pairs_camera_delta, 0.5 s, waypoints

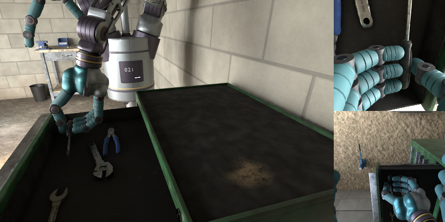R -422 -288 809, 1 91 40, 97 -11 23, 202, tips 0 -119 232, 37 116 235, 0 116 235, -37 116 235. L -325 60 751, -26 92 30, -90 -11 -42, 13, tips 0 54 235, 37 13 214, 0 13 214, -37 13 214. Camera 395, -1 -91 -40

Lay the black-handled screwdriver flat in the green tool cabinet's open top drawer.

R: position x=+0 y=+0 z=+0 rotation rx=+0.1 ry=+0.0 rz=+0.0 | L: position x=+0 y=+32 z=+15 rotation rx=-0.8 ry=-0.3 rz=+0.3 grip=-13 thumb thumb_x=+0 thumb_y=-15 thumb_z=-3 index index_x=+0 index_y=+2 index_z=-4 middle middle_x=+0 middle_y=+2 middle_z=-4 ring ring_x=+0 ring_y=-1 ring_z=-3
